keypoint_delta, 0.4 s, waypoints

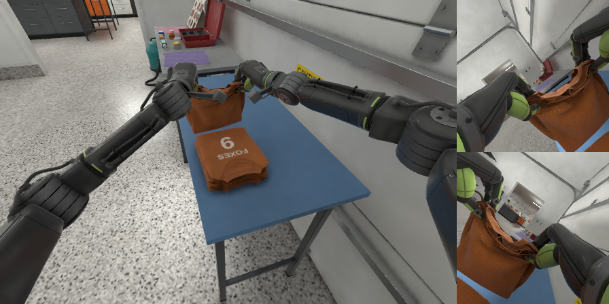R 29 289 650, -41 71 58, -40 -71 58, 0, tips 17 35 125, 21 51 126, 4 49 124, -13 47 122, -28 88 110. L -108 276 607, -1 71 71, 1 71 -71, 2, tips 15 -30 124, 21 -47 125, 6 -48 126, -12 -46 122, -28 -88 110. Base. Head 0 42. Camera 1278, 0 67 74, 100 0 0

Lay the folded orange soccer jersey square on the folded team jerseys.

R501509502499500499499500498t503539479i498477488m501492495r500500500l500501500 L501509501498497502498503496t505464483i497520490m499512493r500500500l500499500
